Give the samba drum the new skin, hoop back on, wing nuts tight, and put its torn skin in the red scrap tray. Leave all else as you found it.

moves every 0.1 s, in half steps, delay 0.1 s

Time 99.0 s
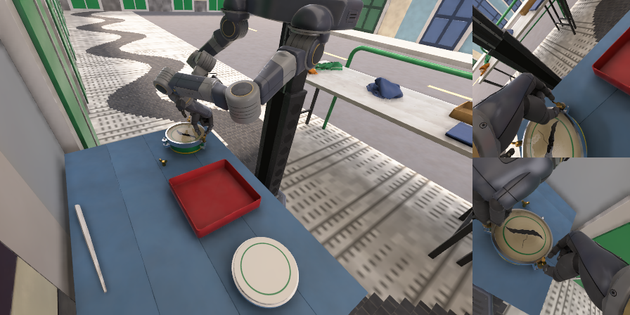C540 R451615463501600499422500437007t515531625i516562626m507543574r490540566l478539560e449583554 L473616429500600500405500468007t515469624i516438625m506456573r490460565l479461558e510559383

R501524502503428501500 L504520500501428502500e550530474
R504508503502404499500 L503504501501404502500e571528462
R505500502500406500500i500499499 L502500499500408500500
R504500500499416498500 L502500499500418500500
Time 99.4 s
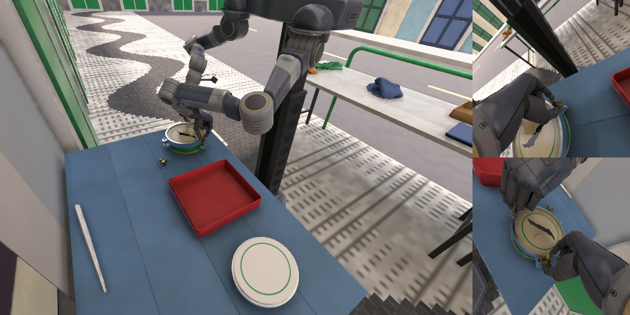C540 R451620463500600501465501406008t516531625i515564626m507543574r490540566l478539560e444568563 L473620429500600500436500424007t515469624i516437625m506456573r490460565l479461558e519564379

R504498500499424498500t499501500 L502500499500426500500
R500496500498436501500 L503500501500436500500e560522487
R499498498498446501500i500498500 L503498501501444502500
R497498499498448501500e489486481 L503500501501448502500
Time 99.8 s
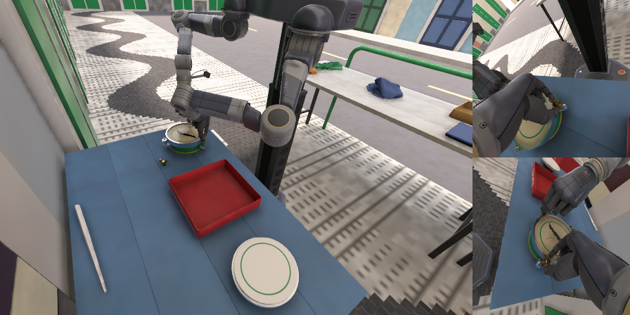C540 R451620463500600501517501402008t516531625i515563625m507543574r490540566l478539560e432540560 L473620429500600500483500401007t514469624i516437625m506456573r490460565l479461558e534571375

R500498500500442500500t498501499e505560502 L503500501500442500500
R503498501499426498500e506588490 L503500501499428498500
R504498500499412498500 L503500501500414500500
R504498500500400500500i500497499 L502502499498402501500
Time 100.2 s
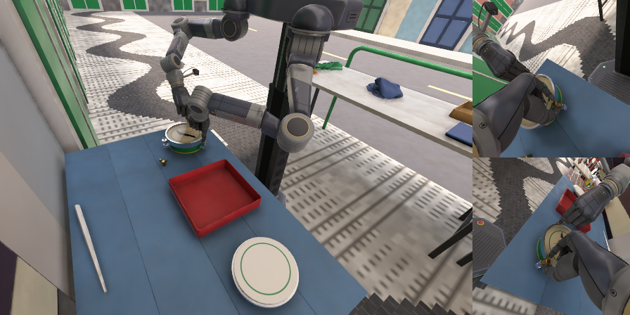C540 R451620463500600500562500422007t515531624i515563626m507543574r490540566l478539560e431547557 L473620429500600500533500405007t514469624i516437625m506456573r490460565l479461558e547576374

R504498500501394502500t498501500e468510404 L504502498500396500500
R504500500500390500500 L503500501500392500500
R502500499500390500500e477490385 L501500502500392500500
R501498502500390500500t498503499 L501498502500390500500
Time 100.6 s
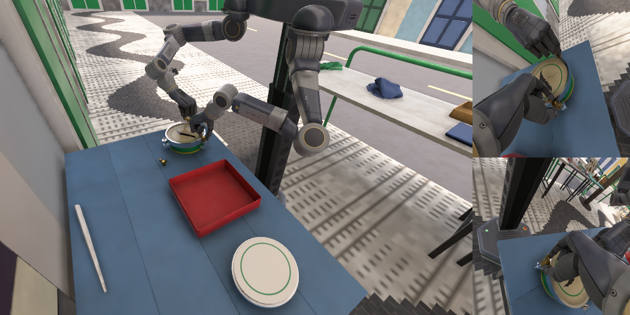C540 R451620463501600500599499490008t515530625i515561625m507543574r490540566l478539560e426551539 L473620429500600500590499456008t514469624i516437625m506456573r490460565l479461558e562585381

R501500502501390502500i500501500e492470389 L500498500498390501500
R503500501501392502500e499464394 L500498500497392499500
R503500501501398502500t498503499 L503498501499396498500
R501500502500432500500e508484441 L505502502499430498500
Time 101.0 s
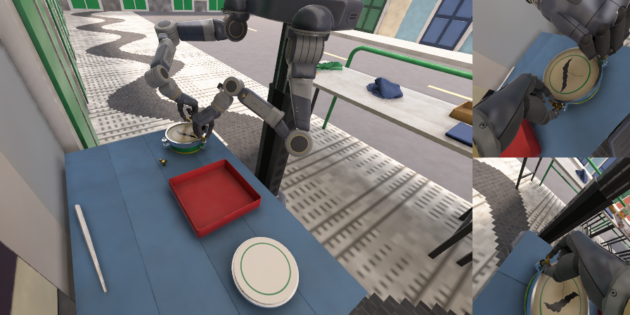C540 R451619463500600500576499566007t515531624i516562625m507543574r490540566l478539560e424546515 L473619429500600501594500535009t513471625i516437625m506456573r490460565l479461558e561601401

R501500502498472501500 L506504504497472499500
R501498502499494503500t499501500i500501500
Ri500499500m500500499r500500499l501500499
Rt500500501
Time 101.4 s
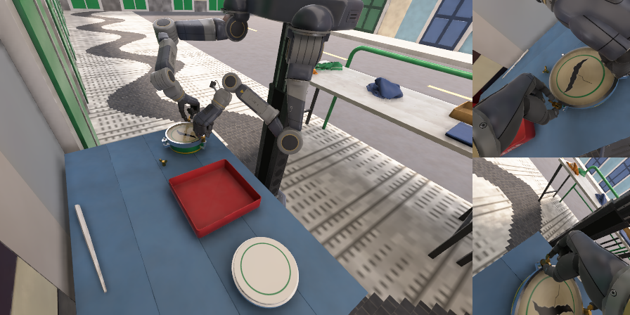C540 R451619463500600500560500580006t515532624i516562625m507543574r490540566l478539560e425543508 L473619429499600500583501555008t513470624i516437625m506456573r490460565l479461558e557605410

Ri500499500
R501500502m500500499r500500499l500500499
R499500503t500500499 L503502501
hold
hold
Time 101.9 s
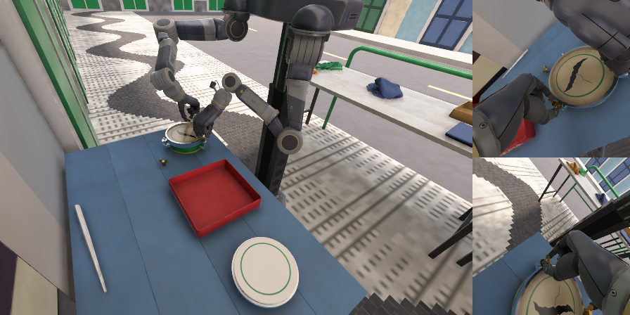C540 R451619463500600500560500580006t516532624i515562625m507544573r490540565l479539558e425543508 L473620429500600500584500555008t514469624i516437625m506456573r490460565l479461558e557605410

hold
hold
Re501508502
Re503526505
Re503534512
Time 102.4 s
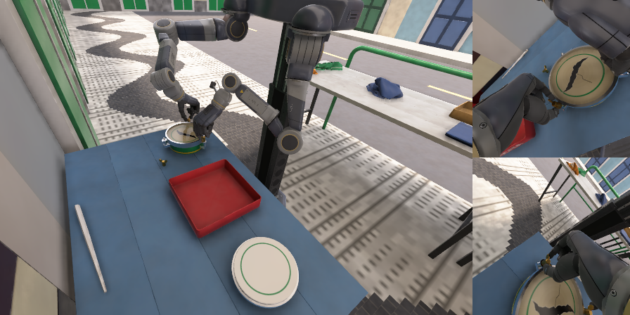C540 R451619463500600500560500580006t516531624i515562625m507544573r490540565l479539558e425544508 L473620429500600500584500555008t514469624i516437625m506456573r490460565l479461558e557605410

R502494504500504500500e503530512 L503496501500504500500
R504478503500520500500 L503478501500518500500
R505468502500542500500 L502466499500542500500
R504478503500572500500i500501500m500500502r500500501l500500501e495508560 L502476499500574500500i500501500
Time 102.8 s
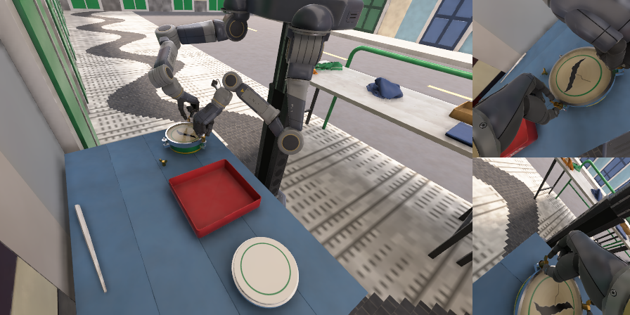C540 R451616463500600500569500573006t516531624i516561625m507544573r490540565l479539558e425550512 L473617429500600500589500546007t515469624i516437625m506456573r490460565l479461558e557604408

R503492501500598500500e499518582 L503494501500598500500
R503498501500608500500e508532598 L504500503502608499500
R501498502500608500500r500500501 L503500501502610499500i500499500m500500502r500500501l500500501e509432412
R501500502500608500500 L502498499503608501500i499500500m500500501
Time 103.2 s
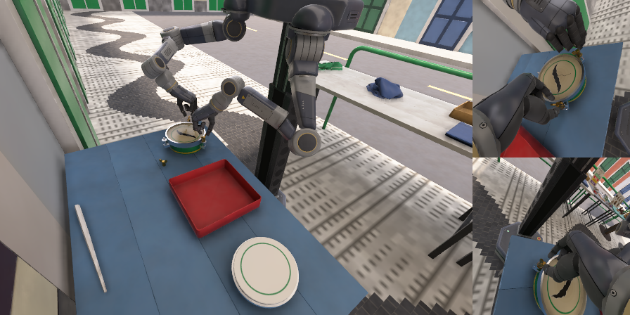C540 R451615463500600501600500509007t516532624i516562625m507544575r490540566l478539559e425553529 L474615429501600499597499474007t515469624i516438625m506456573r490460565l479461558e562594391

R501500502500608500500 L503498501503608501500
R504498503500608500500e540514603 L500498500503608501500m500500499r500500499l500500499
R504498503498606501500 L498496501503608501500
R501498502498602501500 L501496502501602502500t500499500m500500499
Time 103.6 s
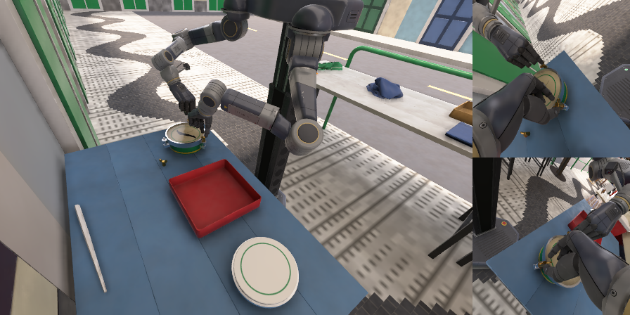C540 R451615464500600501574501433007t516532624i516563625m507544575r490540566l478539559e432558552 L474615428501600499548499412007t515469624i515437625m506457573r490460565l479461559e555580377

R503500501500596500500e541512558 L501498502501598502500
R504500500499592498500e546536540 L501500502502592499500
R504498498499588498500e547556524 L503500501500588500500t500501500m500500502r500500502l500500502
R502498499500590500500 L503500501500590500500
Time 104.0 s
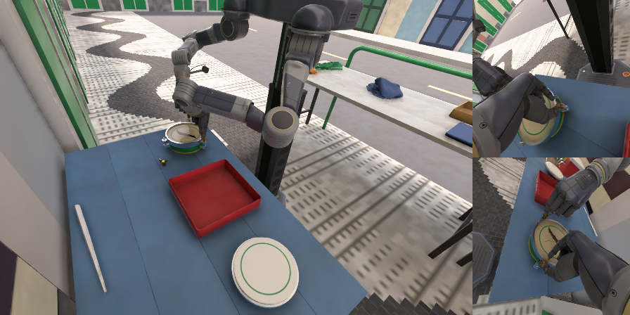C540 R452615464501600500511500401007t516532624i516563625m507544575r490540566l478539559e442562566 L473615429500600500477500403006t515468624i515438625m507456573r490460565l479461558e536572375

R502500499501594502500 L502500499500594500500r500500501
R500498500501600502500 L503500501500598500500e412442524
R498498501501606502500 L503500501500604500500e409410523
R500504500501590502500 L502504499500588500500e426424526
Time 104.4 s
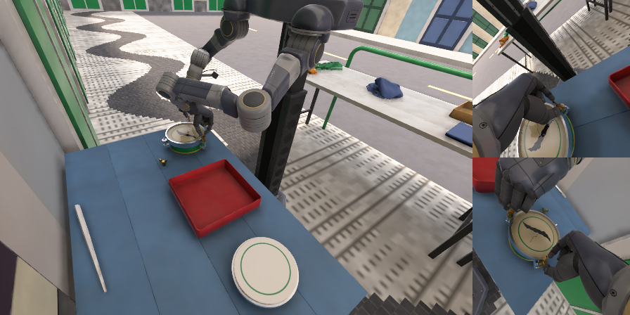C540 R451614463501600499443500418007t516532624i516563625m507544575r490540566l478539559e453581563 L474615429500600500418500443007t515469624i515438625m507457575r490460566l478461560e517563379

R503522501503536501500 L502520499500534500500
R503534501503476501500 L502530499501474502500
R501524502503428501500 L502522499501428502500e550528470
R504510503503404501500 L503506501500404500500e572528460
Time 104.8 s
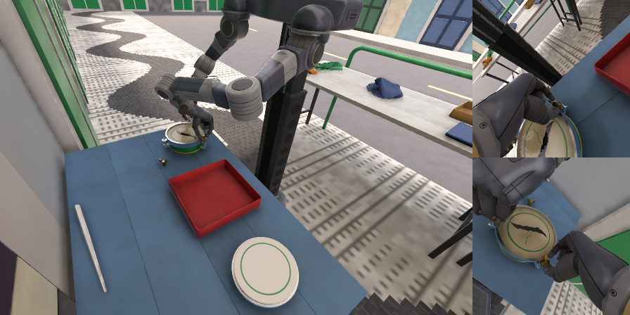C540 R451619463500600500434500425007t516532624i516563625m507544575r490540566l478539559e457589557 L473620429500600500412500452007t515469624i515438625m507457575r490460566l478461560e510556382

R505502502500404500500i500499500 L504500500500404500500
R505500502499410498500t499500501 L504500500501412502500e579522465
R503498501499416498500i500498500e431380490 L502498499501418502500t501499500
R500498500500422500500i500497500 L502498499500422500500
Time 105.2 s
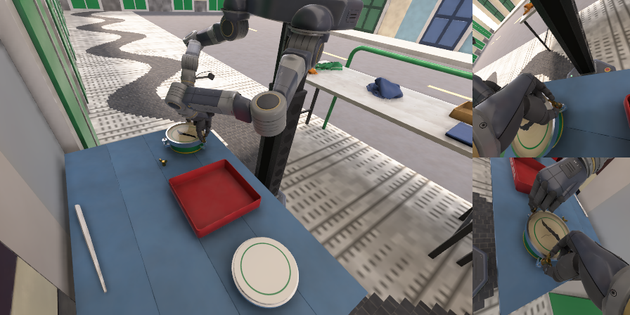C540 R452620464500600501498501400008t515531624i515564626m507544575r490540566l478539559e443563567 L473620429500600500463499407008t514470624i515437625m507457575r490460566l478461560e526561373

R497498499498426501500e464454466 L503500501500424500500t502498500
R497498499500422500500e479506464 L503500501500420500500i500501500
R502498499499412498500 L503498501500414500500
R504498500499432498500 L503498501500436500500
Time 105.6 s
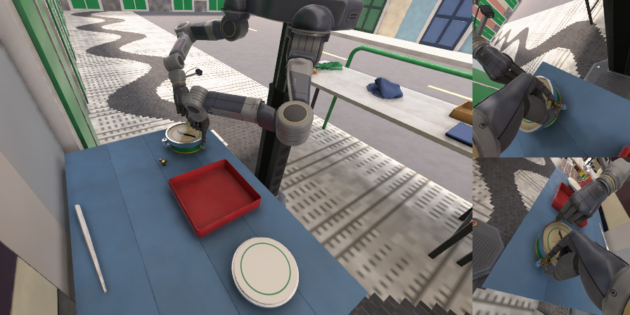C540 R451620464500600501554501416007t516531625i515563626m507544575r490540566l478539559e435552561 L473620429500600499523499403007t514469624i515437625m507457575r490460566l478461560e543565369

R504498500499470498500t498500499i500497499 L503498501501472502500i500502500
hold
L503500501500500500500
Rt499501499i500498499
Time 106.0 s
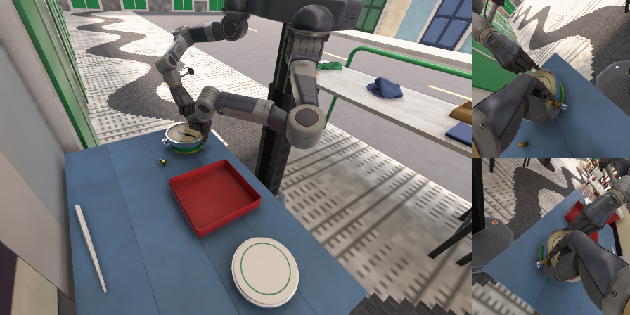C540 R451620463501600500571500429008t515530624i515562626m507544575r490540566l478539559e432555555 L473620429499600500543500410007t515469624i515437626m507457575r490460566l478461560e550566369

Rt499502500 Li500502500
R503498501500498500500 L503498501500498500500t502499501
R503498501498492501500 L503496501500492500500
R504498498498476501500i500499499 L502498499500478500500t502499500
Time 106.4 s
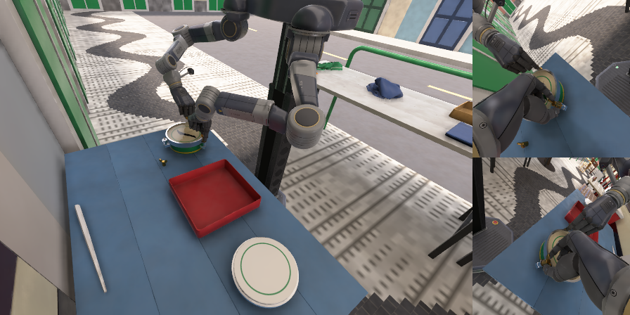C540 R451620463501600500572500430007t515531624i515562625m507544575r490540566l478539559e432555555 L473620429500600500544500410007t515469625i515437626m507457575r490460566l478461560e550566369

R504498498501446502500 L502500499500446500500i500501500e538524511
R502500499501418502500 L503500501500418500500t502500499e553548524
R502498499500406500500t500502499 L504500500500408500500
R503498501500406500500i500498500e476486403 L503498501500406500500i500500499e531568547
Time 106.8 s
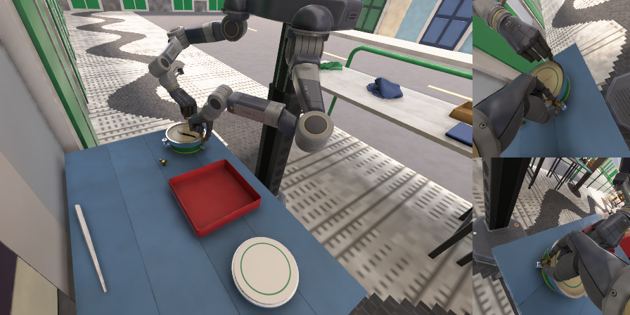C540 R451620463500600500595500470007t515531625i515562625m507544575r490540566l478539559e429555545 L474620429500600500579500439007t515469625i515437626m507457575r490460566l478461560e558572371

R503500501500402500500 L501498502498400501500
R501500502500396500500e488478395 L500498500498394501500t501499500i500501499
R501500502500392500500i500499500 L500498500498390501500
R501500502501392502500e502474406 L500498500498390501500i500501499
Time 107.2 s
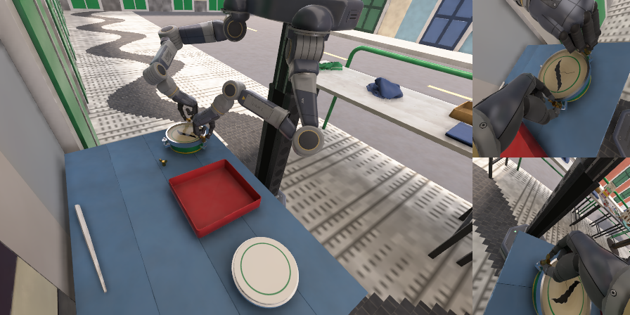C540 R452619463500600500590500544007t515531624i515562625m507544575r490540566l478539559e424552524 L473620429500600500599500510008t516470625i515438625m507456575r490460566l478461560e562589385

R501488502501430502500t499502500 L503486501498428501500
R501470502500490500500i500499500 L504470503499490498500t501497500
R501468502498546501500 L501472502499546498500i500501500
R503484501500586500500e494510571 L501488502497586499500e538450427
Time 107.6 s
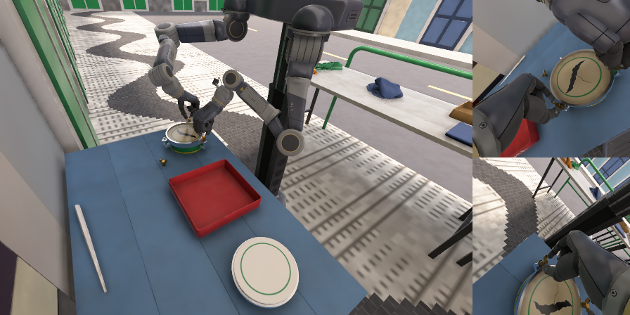C540 R451616463500600500570500571005t515532624i515561625m507544575r490540566l478539559e424548512 L473615429500600501591500542006t516468625i516438624m507456575r490460566l478461560e554599398

R503498501500604500500t500499500i500501500e500516589 L504498500499604498500t499500500e544428411
R503500501500610500500 L504500500501610497500t499501500i500499501
R501498502499608498500e515518608 L503500501502610499500
R501498502499606498500 L503500501503606501500
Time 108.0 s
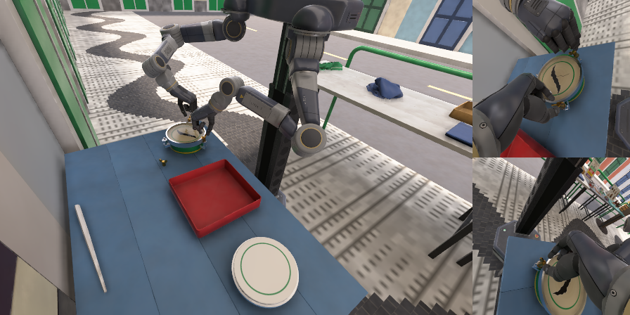C540 R452615463500600500600500501006t514532624i515562625m507544575r490540566l478539559e425551531 L474615429501600499594498467006t515468625i516438625m507456575r490460566l478461560e561586381

R501498502500604500500e529506599 L500498500503604501500e462444461
R501498502498602501500 L498496501503604501500
R501498502498598501500e532488582 L501496502503600501500
R503500501500588500500 L500498500503588501500
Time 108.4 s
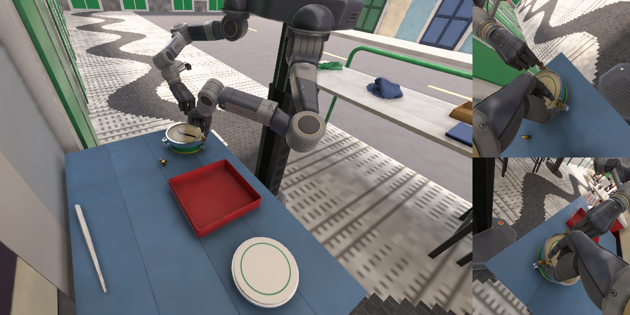C540 R451615463500600500571500430006t514532624i515562625m507544575r490540566l478539559e431552553 L474615429501600499543499410007t515469625i516438626m507456575r490460566l478461560e553572372

R503500501500580500500 L500500500503580501500
R504498500500578500500e521502534 L502500499501578502500e424476507
R506498499499578498500e539562532 L503500501500578500500
R504498498500578500500e550598523 L503498501500578500500e420464513
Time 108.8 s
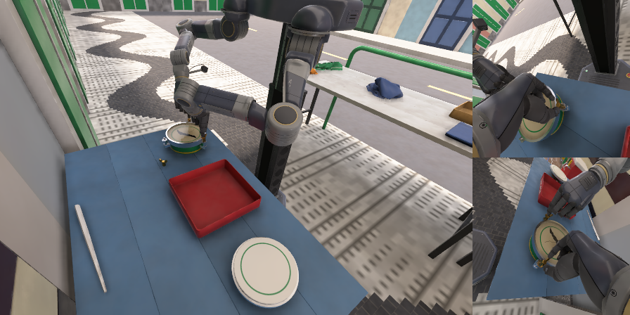C540 R452615464500600501518501402006t514532624i516562625m507544575r490540566l478539559e436549564 L473615428500600500483500402007t515469625i516438626m507456575r490460566l478461560e537568372

R500500500501586502500 L501498502500584500500e417460521
R498500501501594502500 L500500500498592501500
R497498499501602502500 L502502499498600501500e414462538
R499498498501606502500 L503500501500606500500e414428538
